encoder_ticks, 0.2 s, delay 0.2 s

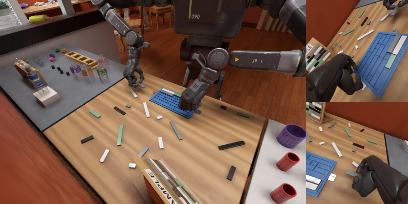R joints 66 82 -111 141 13 -51 112, 285 -245 34, -4 36 -93, 95 -28 -15, 3, tips 18 33 106, 19 58 108, 7 44 65, -10 42 57, -22 41 52. L joints 68 37 -97 124 35 -67 60, 341 41 34, -9 7 -99, -79 60 12, 10, tips 18 -29 106, 18 -64 108, 7 -43 74, -10 -41 66, -21 -39 60. Torso joints 298. Base. Camera 809 127 490, -64 -37 -67, -44 89 -6
2802,2980,788,3647,2200,1464,3325,3,18,33,106,19,58,108,7,44,65,-10,42,57,-22,41,52,2822,2464,940,3462,2450,1288,2733,10,18,-29,106,18,-64,108,7,-43,74,-10,-41,66,-21,-39,60,298,0,0,2048

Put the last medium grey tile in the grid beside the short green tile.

2817,2700,849,3596,2284,1280,3393,0,18,36,104,19,53,106,7,44,65,-10,42,57,-21,41,52,2977,2564,845,3261,2889,1589,2087,10,18,-29,106,18,-64,107,7,-43,74,-10,-41,65,-21,-39,60,298,0,0,2048
